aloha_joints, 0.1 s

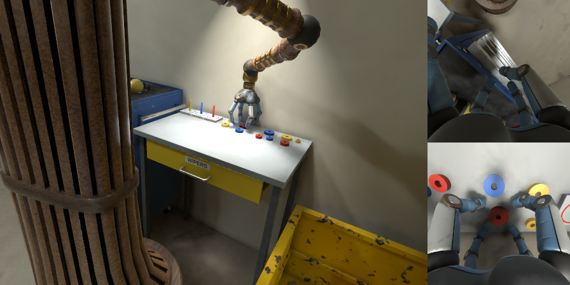R joints 56 75 -113 88 74 -67 9, 673 -368 895, -1 0 -100, 86 50 0, 84, tips 0 -52 179, 52 0 179, 0 51 179, -51 0 179. L joints 86 78 -115 141 63 -84 51, 398 338 1033, 0 0 -100, -99 14 0, 20, tips 0 14 179, 140 0 161, 0 -26 179, -45 0 179. Torso joints 510. Base. Camera -623 -560 1342, 88 24 -41, 30 -95 8
[1.494, 1.353, -2.003, 2.453, 1.094, -1.474, 0.891, 0.10, 0.000, 0.014, 0.179, 0.140, 0.000, 0.161, 0.000, -0.026, 0.179, -0.045, 0.000, 0.179, 0.969, 1.302, -1.981, 1.532, 1.295, -1.167, 0.150, 0.43, 0.000, -0.052, 0.179, 0.052, 0.000, 0.179, 0.000, 0.051, 0.179, -0.051, 0.000, 0.179, 0.510, 0.000, 0.000, 0.000]

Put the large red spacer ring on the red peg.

[1.494, 1.353, -2.003, 2.454, 1.094, -1.474, 0.891, 0.10, 0.000, 0.014, 0.179, 0.140, 0.000, 0.161, 0.000, -0.025, 0.179, -0.045, 0.000, 0.180, 0.964, 1.287, -1.985, 1.514, 1.284, -1.157, 0.146, 0.43, 0.000, -0.052, 0.179, 0.052, 0.000, 0.179, 0.000, 0.052, 0.179, -0.052, 0.000, 0.179, 0.511, 0.000, 0.000, 0.000]
